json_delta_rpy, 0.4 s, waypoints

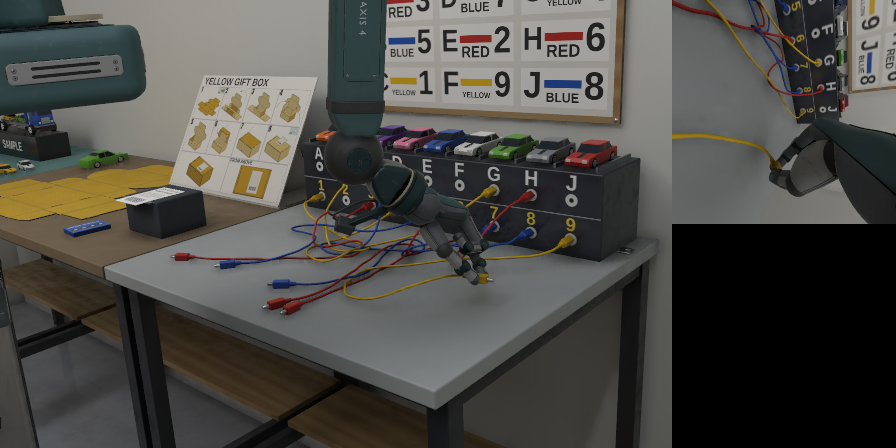R 535 -144 49, 23 -54 -81, 92 39 0, 0, tips 16 38 124, 16 60 126, 6 44 66. Base. Camera -28 -909 407, 41 87 -28, 89 -44 -7

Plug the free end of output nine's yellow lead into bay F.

{"arm": {"position": {"x": 2.0, "y": 2.9, "z": 6.8}, "rotation": {"roll": -0.1, "pitch": 0.0, "yaw": 0.6}, "thumb": {"thumb_x": 0.0, "thumb_y": 9.2, "thumb_z": -3.1}, "index": {"index_x": 1.2, "index_y": -14.3, "index_z": -5.2}, "middle": {"middle_x": 0.0, "middle_y": 0.5, "middle_z": -3.0}}}
